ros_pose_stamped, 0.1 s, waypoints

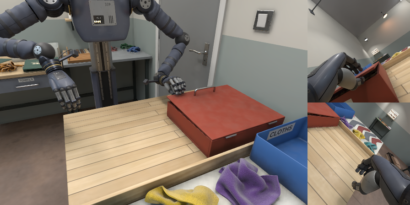R 448 -209 958, 5 10 -99, 95 31 8, 27, tips 15 26 124, 21 68 126, 4 68 125, -12 69 122, -28 70 109. L 443 257 912, 86 1 -50, -50 0 -86, 15, tips 15 -32 124, 21 -62 126, 4 -62 125, -12 -63 122, -28 -64 109. Base. Camera 1165 -195 1304, -81 37 -46, 41 91 1
right_pose: {position: {x: 0.4483, y: -0.2086, z: 0.9577}, orientation: {x: -0.585, y: -0.809, z: -0.058, w: 0.009}}
right_gripper: {position: 0.0275}
right_thumb: {thumb_x: 0.0153, thumb_y: 0.0256, thumb_z: 0.1244}
right_index: {index_x: 0.0210, index_y: 0.0681, index_z: 0.1257}
right_middle: {middle_x: 0.0039, middle_y: 0.0681, middle_z: 0.1255}
right_ring: {ring_x: -0.0123, ring_y: 0.0686, ring_z: 0.1218}
right_little: {little_x: -0.0278, little_y: 0.0702, little_z: 0.1093}
left_pose: {position: {x: 0.4433, y: 0.2567, z: 0.9115}, orientation: {x: -0.616, y: 0.611, z: -0.351, w: 0.353}}
left_gripper: {position: 0.0153}
left_thumb: {thumb_x: 0.0150, thumb_y: -0.0318, thumb_z: 0.1243}
left_index: {index_x: 0.0211, index_y: -0.0624, index_z: 0.1258}
left_middle: {middle_x: 0.0042, middle_y: -0.0618, middle_z: 0.1252}
left_ring: {ring_x: -0.0124, ring_y: -0.0626, ring_z: 0.1220}
left_little: {little_x: -0.0277, little_y: -0.0639, little_z: 0.1087}
base: {forward: 0.0000, left: 0.0000, turn_left: 0.000}

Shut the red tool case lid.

right_pose: {position: {x: 0.4482, y: -0.2091, z: 0.9579}, orientation: {x: -0.590, y: -0.805, z: -0.059, w: 0.009}}
right_gripper: {position: 0.0274}
right_thumb: {thumb_x: 0.0153, thumb_y: 0.0257, thumb_z: 0.1244}
right_middle: {middle_x: 0.0043, middle_y: 0.0685, middle_z: 0.1255}
right_little: {little_x: -0.0273, little_y: 0.0701, little_z: 0.1097}
left_pose: {position: {x: 0.4422, y: 0.2567, z: 0.9063}, orientation: {x: -0.616, y: 0.611, z: -0.350, w: 0.352}}
left_gripper: {position: 0.0109}
left_thumb: {thumb_x: 0.0151, thumb_y: -0.0353, thumb_z: 0.1234}
left_index: {index_x: 0.0210, index_y: -0.0619, index_z: 0.1250}
left_middle: {middle_x: 0.0042, middle_y: -0.0618, middle_z: 0.1261}
left_ring: {ring_x: -0.0123, ring_y: -0.0629, ring_z: 0.1218}
left_little: {little_x: -0.0277, little_y: -0.0643, little_z: 0.1096}
base: {forward: 0.0002, left: 0.0000, turn_left: 0.000}
